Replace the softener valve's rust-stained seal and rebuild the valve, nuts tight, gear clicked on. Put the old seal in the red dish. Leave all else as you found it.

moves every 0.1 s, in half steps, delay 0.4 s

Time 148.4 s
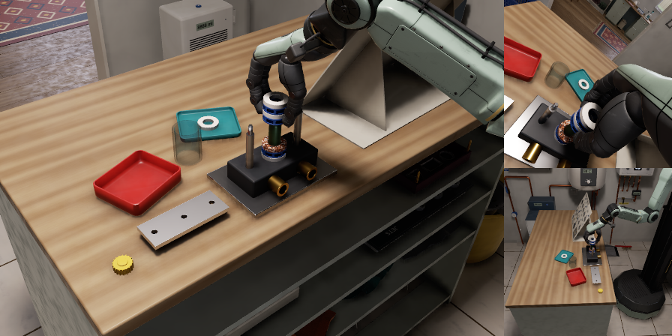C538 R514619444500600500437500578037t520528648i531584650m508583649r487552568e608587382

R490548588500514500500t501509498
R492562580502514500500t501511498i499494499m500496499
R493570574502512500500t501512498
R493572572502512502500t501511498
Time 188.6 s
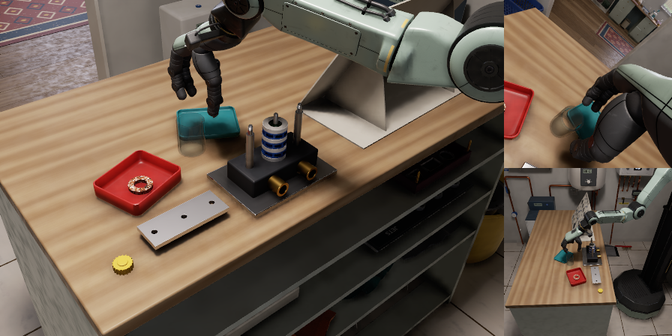C538 R478627462502600499437502578063t519515649i531597650m509597649r487549579e575570400

hold
R500514498
R500528498500500502500
R500544498
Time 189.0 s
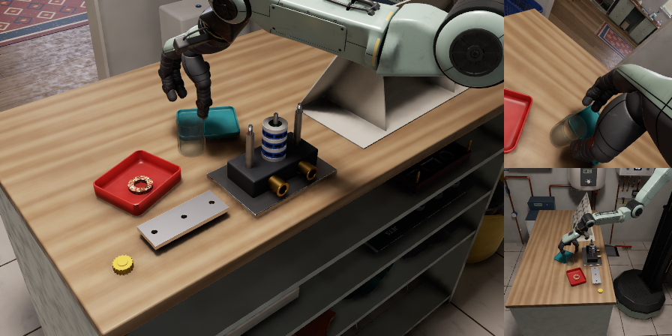C538 R475628464501600500437501578063t519515649i531597650m509597649r487549579e572567402

R502554500
R500546500
R500530500
R500514500
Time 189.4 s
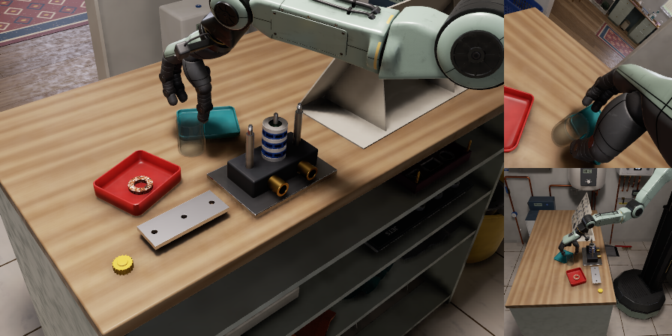C538 R475631464500600500437500578063t519515649i531597650m509597649r487549579e572568402

hold
hold
Rt500504500i500498500m500499500
Rt500507500i500495500m500495500
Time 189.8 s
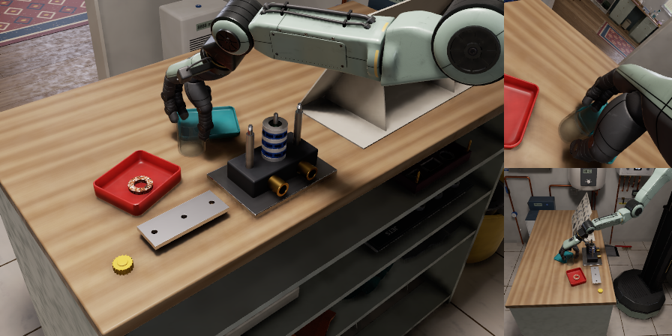C538 R475641464500600499437500578063t519515649i531597650m509597649r487549579e571567402

Rt500510500i500492500m500492500
Rt500510500i500490500m500490500
Rt500503500i500499500m500496500
Ri499500500m499500500
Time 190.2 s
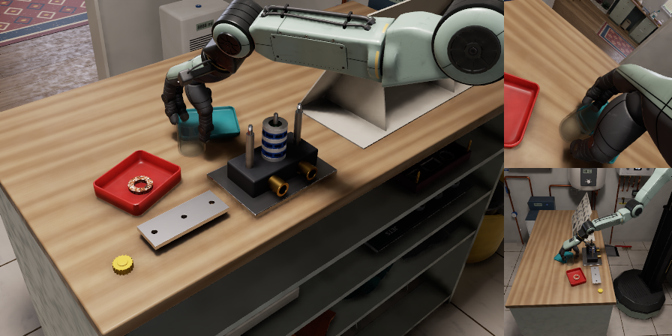C538 R475642464500600500437500578062t519515649i531597650m509597649r487549579e571567402

Rt501509498i499497499m499498499r500500497
Rt501514497i499493499m500495498r500500496
Rt501514497m500494498
Rt501515498i499491499m500492499r500500497
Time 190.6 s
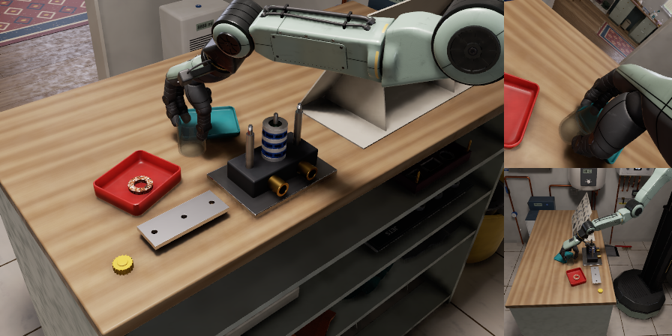C538 R475642464500600500437500578049t519522649i531590650m509589650r487549579e571567402

Rr500500497
Rr500500497
Rm500493498r500501497
R500498500t500515497r500501497
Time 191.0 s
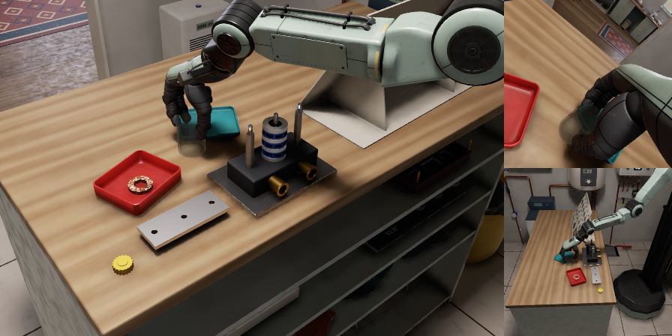C538 R475642464500600500437500578047t520524648i531591650m508590649r487549576e571567402

R500484500
R502468498r500501497
R516452493
R529444485
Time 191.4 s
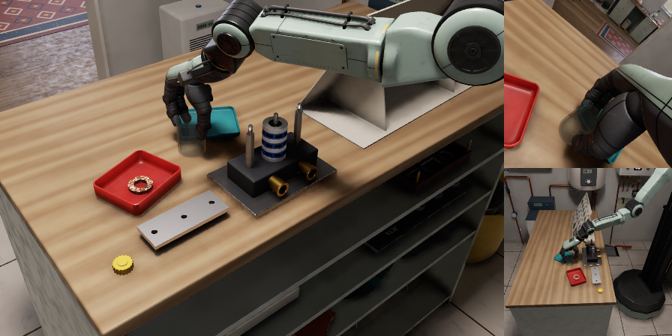C538 R475642464500600500437500578047t520524649i531590650m508589650r487549572e571567402

R538438480r500501499
R545434476
R549432474
R554428473
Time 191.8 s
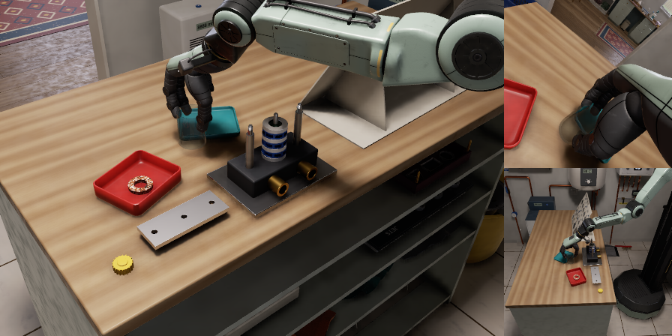C538 R476635463500600500437500578047t519524649i531590650m508589650r487550569e574569401

R560424470
R570430464
R576444461
R579466459
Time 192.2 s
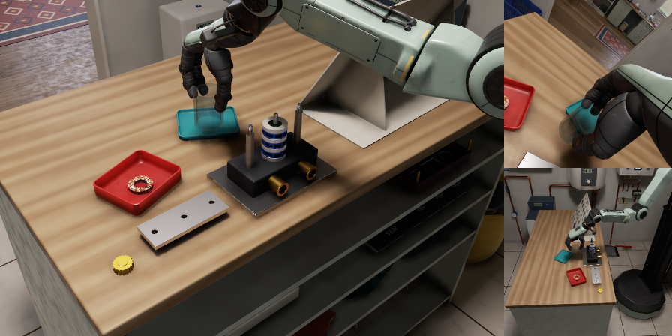C538 R486621458499600500437499578047t519524649i531590650m508589650r487551568e583576396

R576484461
R558496470
R536500482
R516502493
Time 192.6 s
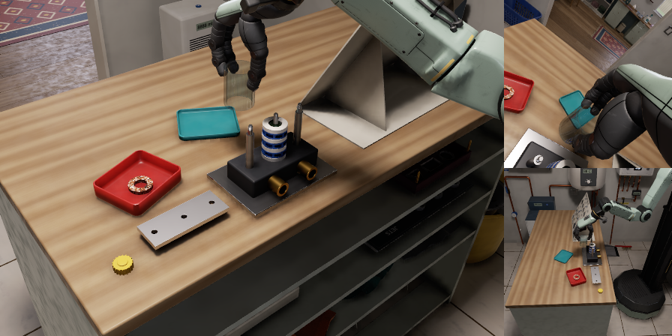C538 R500606451499600500437499578047t519524649i531590650m508589650r487551568e593581390

R504502499
hold
hold
R502514500
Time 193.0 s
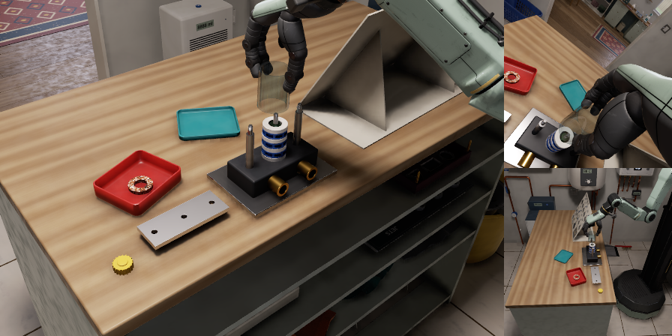C538 R513604444499600500437499578047t519524649i531590650m508589650r487551568e603585385

R502530500
R502542500
R500548500
R500554500
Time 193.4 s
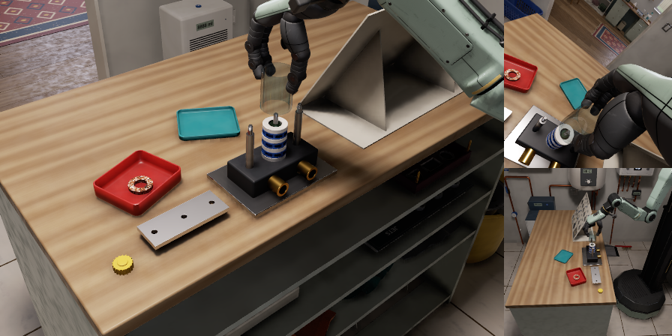C538 R514604444500600500437500578047t519524649i531590650m508589650r487551568e603585385

R500554500
R500554498
R500552498
R500542500
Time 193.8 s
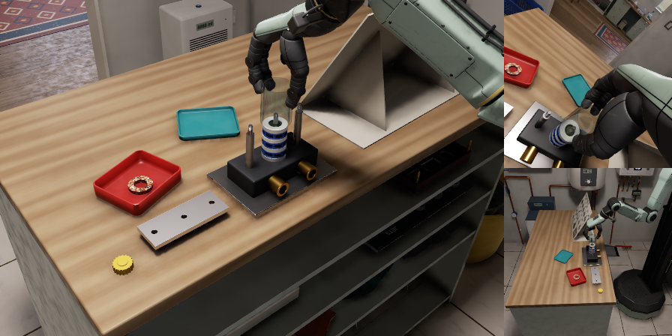C538 R514611444500600499437500578047t519524649i531590650m508589650r487551568e606586383

R500530500
R500516500
Rt500511498i500494499m500495498
R500500500t500504500i500498500m500498500
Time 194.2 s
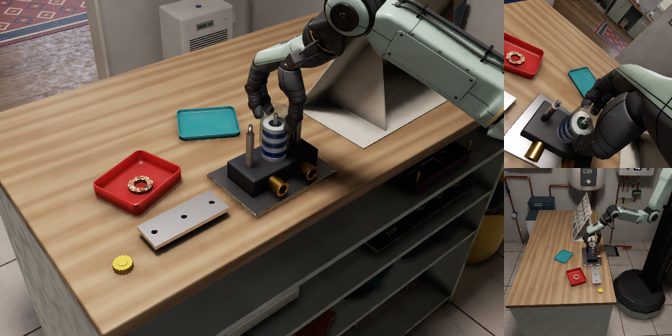C538 R514623444500600499437501578047t519524649i531590650m508589650r487551568e609587381

Rt500499500i500501500m500501500
hold
Ri500501500m500501500
Rt500499500i500501500m500501500
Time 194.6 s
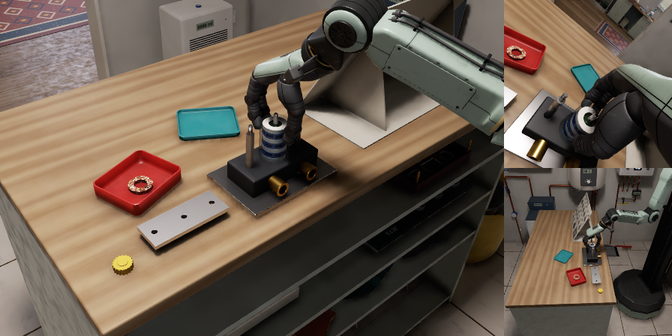C538 R514629444500600499437500578047t519524649i531590650m508589650r487551568e610587381

Rt500497500i500503500m500503500
Rt500493500i500506500m500505500r500499503
Rt500495500i500504500r500498507
Ri500501500m500502500r500497508
Rt501500500r500499507
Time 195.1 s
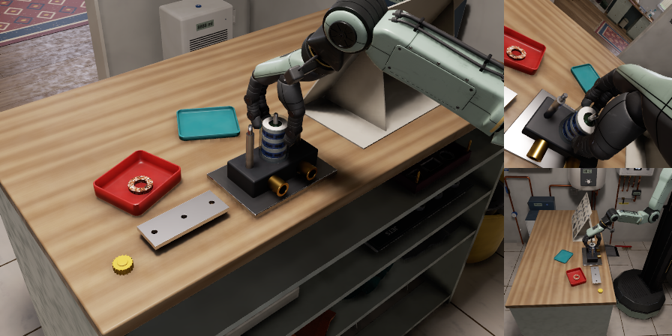C538 R514629444500600500437500578052t519521649i531592650m508591650r487551568e610587381

Rr500499505
Rr500500503
hold
Rr500500501
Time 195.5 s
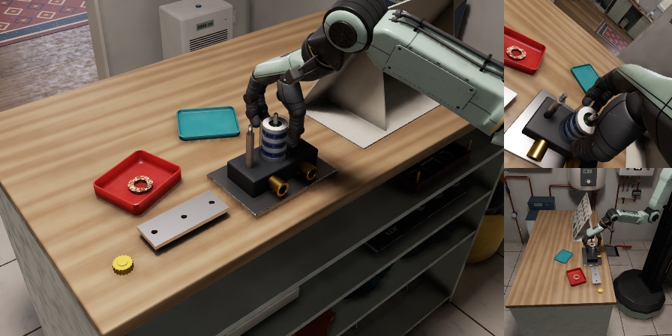C538 R514629444500600500437500578061t519516649i531596650m508596650r487549574e610587381

R500498500
R500486500
R500468500
R500444500
R497432495t500499500i500502500m500502500
R474460477t500498500i500503500
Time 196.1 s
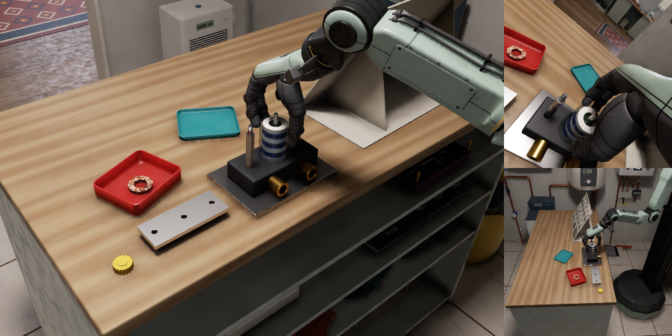C538 R514629444500600500437500578061t520516649i531596650m508596650r487548580e610587381

R449502456m500502500
R435532444500500498500
R429544440
R431550441
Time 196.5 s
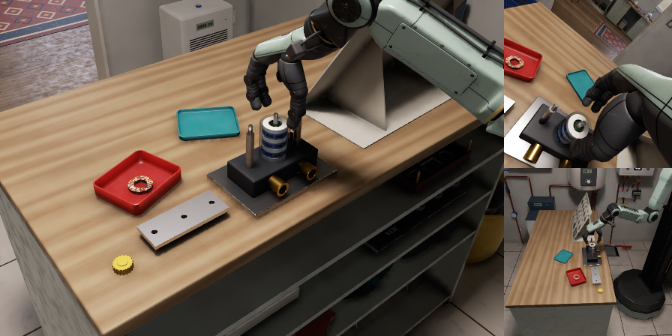C538 R514618444499600500437500578061t520516649i531596650m508596650r487548580e608586382

R433548441
R435548442
R435546442
R439544444
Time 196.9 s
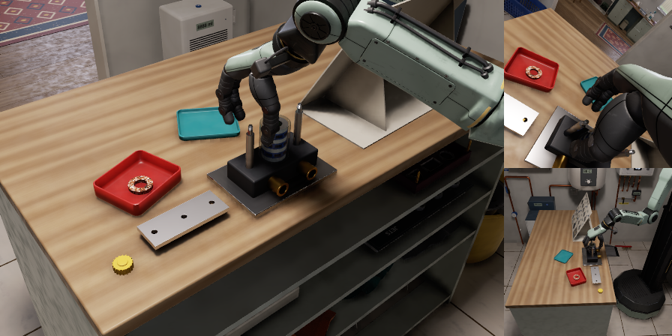C538 R501623432501600500437500578065t519515649i531598650m508598650r487548580e601585381

R444540451
R458530464
R474518477
R490508490
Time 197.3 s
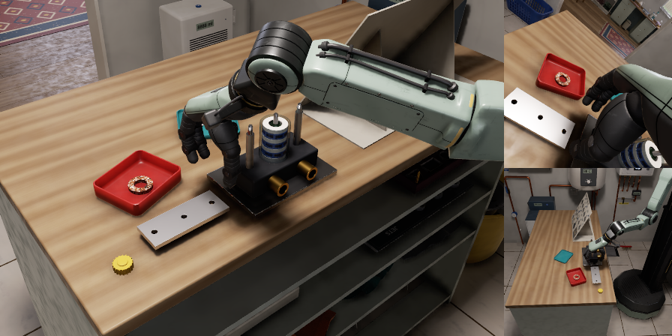C538 R488632421501600500437500578065t519515649i531598650m508598650r487548580e592582379

hold
hold
hold
R500510500502500500500
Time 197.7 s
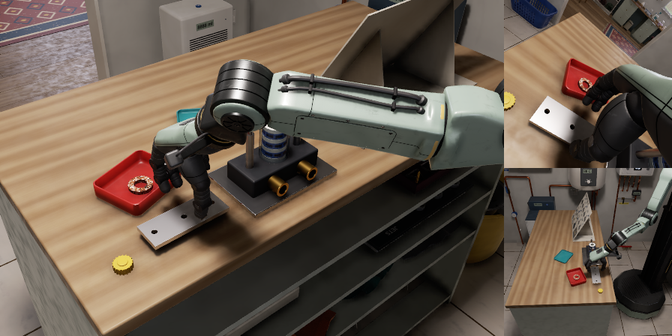C538 R477640411501600500437500578065t519515649i531598650m508598650r487548580e584579377

R500522498
R500532498
R500538500
R500534500
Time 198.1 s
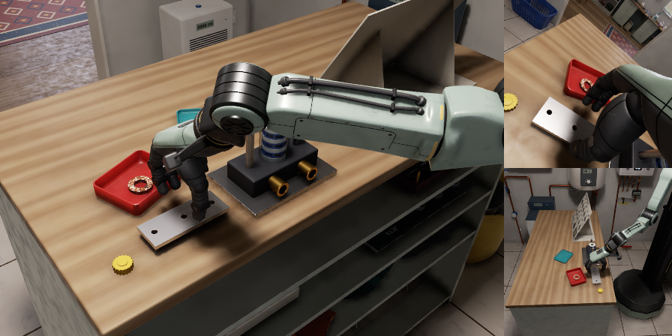C538 R476640411500600500437500578065t519515649i531598650m508598650r487548580e584579377

R500524500
R500510500
R500502500
hold
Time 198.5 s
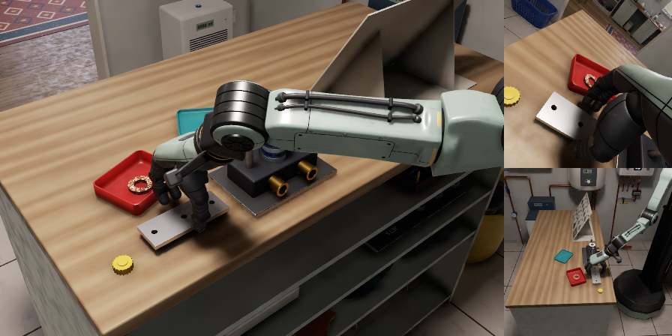C538 R476647411500600501437500578065t519515649i531598650m508598650r487548580e583579377

Rt500504500i500497500m500497500
Rt500507500i500493500m500493500
Rt500510500i500490500m500490500
Rt500501500i500499500m500499500
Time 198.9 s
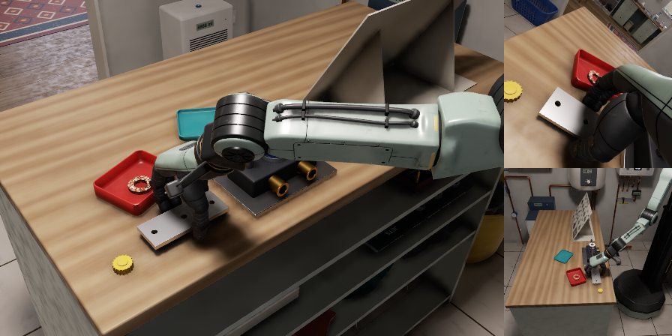C538 R476650411500600501437499578065t519515649i531598650m508598650r487548580e583579377

Rt500505499i499499499m500498499r500500499
Rt501513498i499496499m500495498r500500497
Rt501519497i499492499m500492498r500500496
Rm500492498r500500496
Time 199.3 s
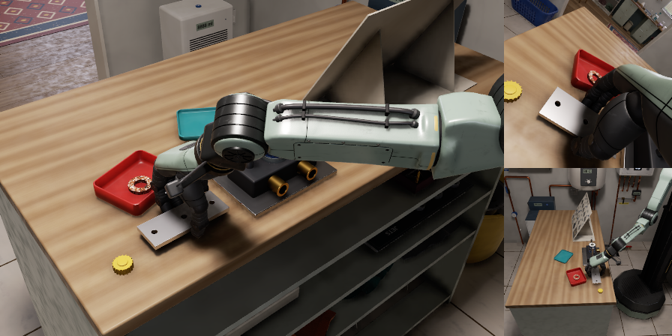C538 R476650411500600501437499578054t520520649i531592650m508592650r487548580e583579377

Rt501519497i499490499m500490498r500500497
Rm500489498r500500497
Rr500500497
Rr500501497
Rr500501497
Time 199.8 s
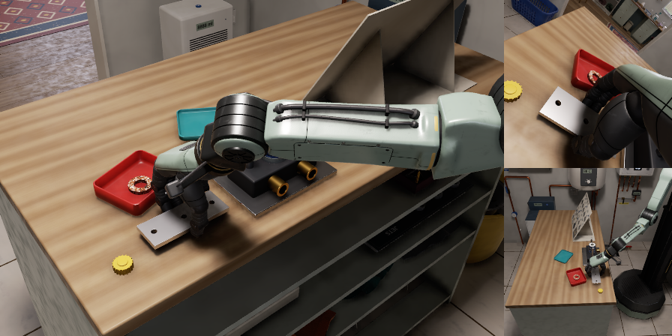C538 R476650411500600501437499578051t520522649i530592650m508592650r487548575e583579377

R500492500
R500476500r500501497
R504452503
R511426508
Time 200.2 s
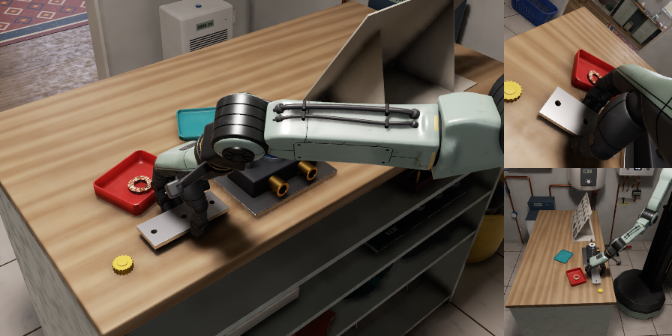C538 R476650411500600501437499578051t520522649i530591650m508592650r487549572e583579377

R516408513r499502499
R517398517
R526400525
R537410533
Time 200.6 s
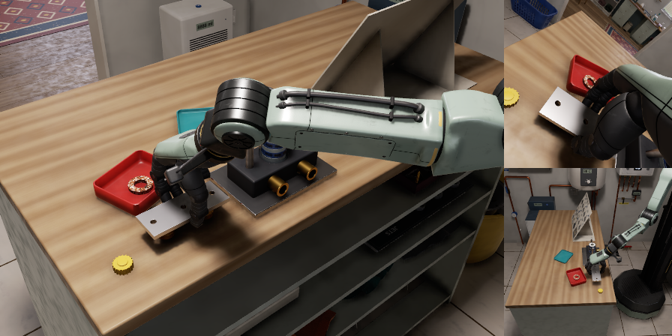C538 R477643411500600501437499578051t520522649i530591650m508591650r487550568e584579377

R554432548
R568462563
R579486571
R580496573
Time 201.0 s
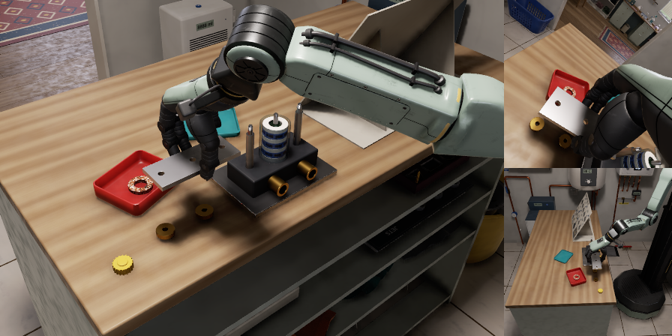C538 R481624415499600501437499578051t520522649i530591650m508591650r486552567e587581378

R579498571
R573500566
R559500553
R542498538
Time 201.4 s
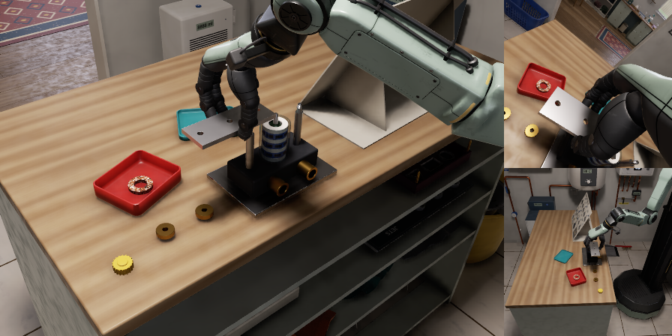C538 R495614427499600501437499578051t520522649i530591650m508591650r486552567e596584381

R525500521
R509500508
hold
hold
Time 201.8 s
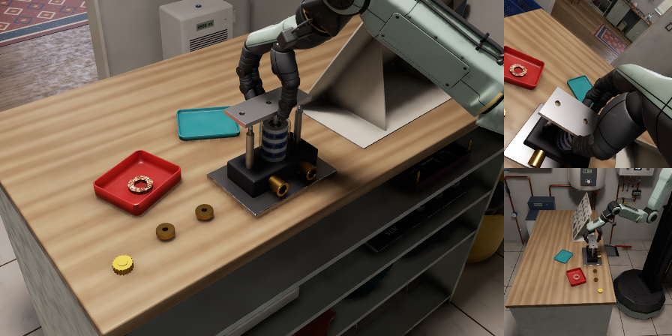C538 R511614443499600500437499578051t520522649i530591650m508591650r486552567e605586383

hold
R500506500
R500514500498500498500
R502518500
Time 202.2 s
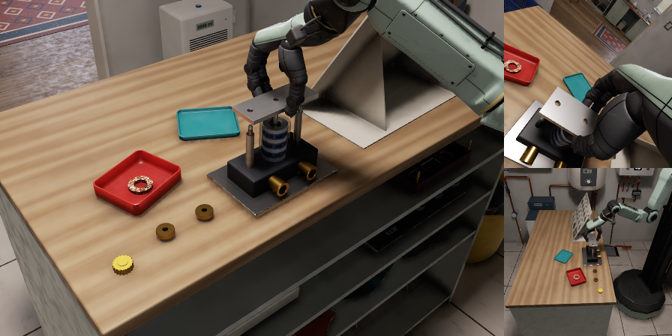C538 R513615444500600501437499578051t520522649i530591650m508591650r486552567e606586383

R502520500500500500500
R500518498
R500512498
hold
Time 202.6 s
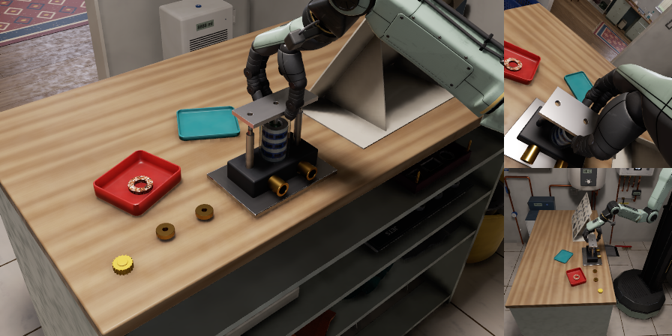C538 R513617444501600500437501578051t520522649i530591650m508591650r486552567e606586383

R500502500
hold
hold
R502504500
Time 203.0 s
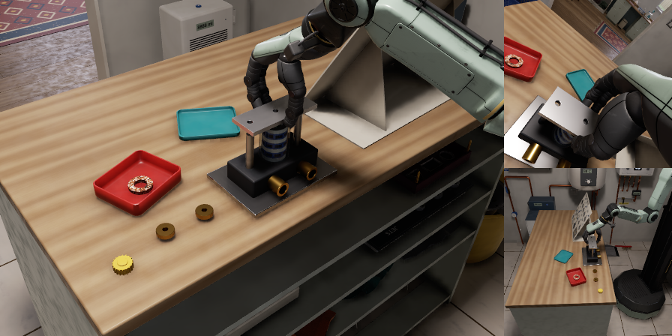C538 R514620444501600500437500578051t520522649i530591650m508591650r486552567e607586382

R502512500
R500514500
R500512500
R500508500
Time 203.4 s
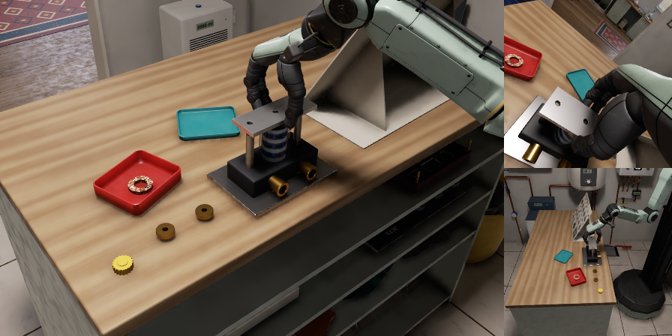C538 R513620444501600500437500578051t520522649i530591650m508591650r486552567e607586382

Rt500515497i500493499m499493498
Rt500505500i500498500m500497500
Rt500499500i500501500m501500500
Rm500501500
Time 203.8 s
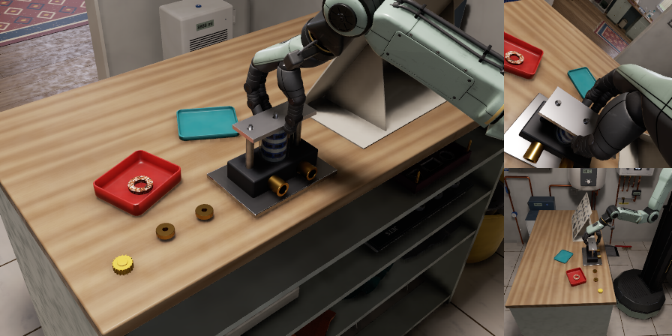C538 R514623444501600500437500578051t520522649i530591650m508591650r486552567e608587382

Ri500501500
Rt500500499i500501500m500501500
Rt500498500i500503500m500503500
R500500500t500495500i500504500m500505500r500498503
Rm500503500r501497507
Rt500498500i500501500r501497508
Rr500499507
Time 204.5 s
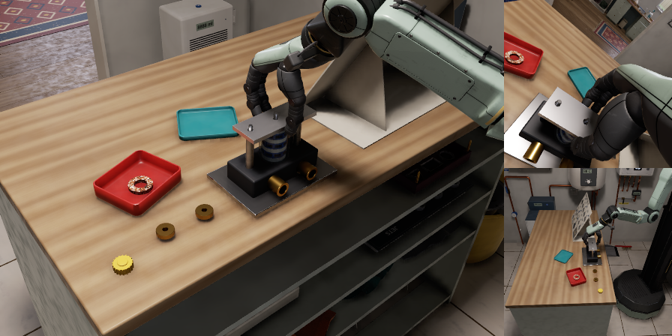C538 R514624444501600500437500578055t520519649i531593650m508593650r486552567e608587382

Rr500500505
Rr500500504
hold
hold
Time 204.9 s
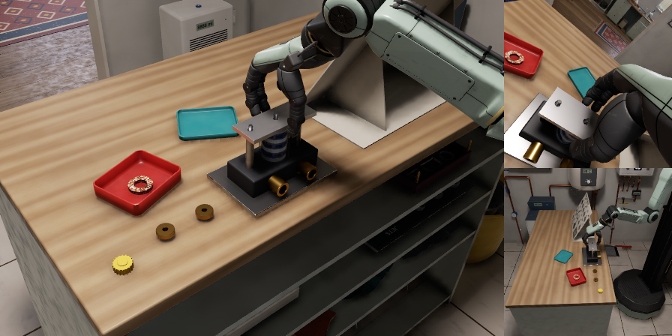C538 R514624444501600500437500578063t519515649i531597650m508597650r486549572e608587382

R500484500
R498466498500498500500
R484452485500492500500
R467448470500486500500t500502500i500498500m500498500
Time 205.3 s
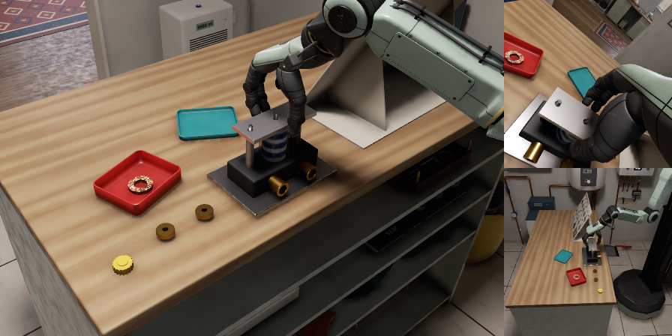C538 R514624444501600500437500578063t519515649i531597650m508597650r487548579e608587382

R444468449500476500500t500505500i500495500m500494500
R429496434498466500500t500509500i500492500m500491500
R427524432498462500500t500511500i500490500m500494500
R434544439500462500500t500504500i500495500m500494500
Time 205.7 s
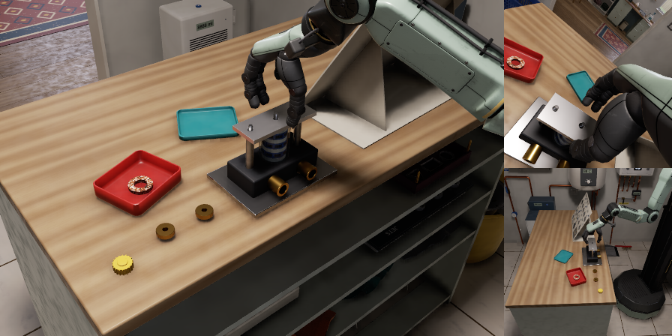C538 R512617443500600500435500576063t519515649i531597650m508597650r487548580e606586382

R446568450500462502500t500503500i500496500m500495500
R455584459498462502500t500500499i500499500m500499500
R462590465498466502500t500507499i500495499m500497499r500500498
R467586470499470504500t500502500i500499500m500499500r500499500
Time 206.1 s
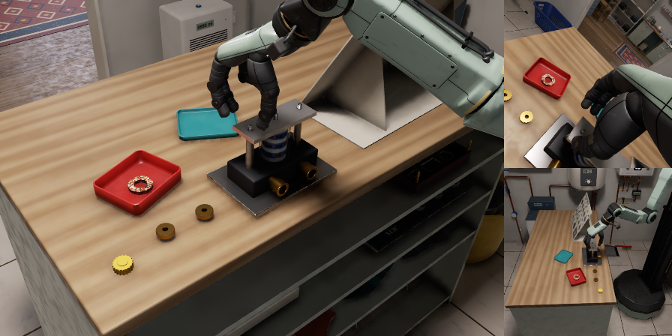C538 R498615430501600500420501559046t519523649i531588650m508589650r487548580e600585383

R476566475499476504500t500503500i500498500m500497499r500499500
R484542485500484502500t500499500i500501500m500501500r500500501
R493520493500492502500t500499500i500501500m500501500
hold
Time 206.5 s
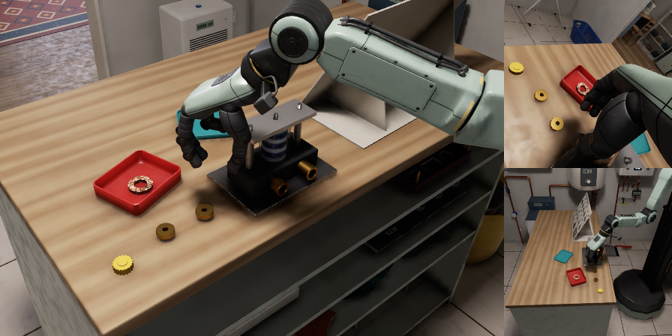C538 R488632420502600500406501535039t520527648i531584650m508585650r487549579e596584383

hold
hold
R502510500
R504522501
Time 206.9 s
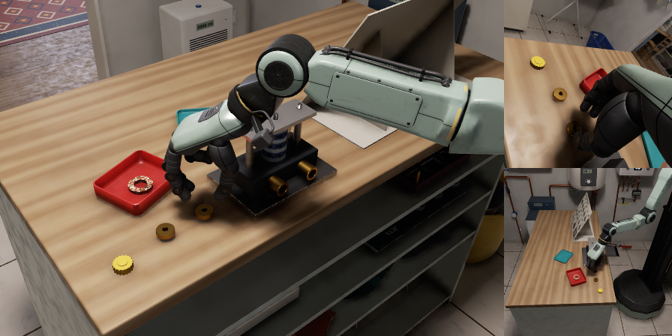C538 R484642417501600500403501522036t520529648i531583650m508584649r487548580e594583383

R504534501
R502538500
R500532500
R500524500
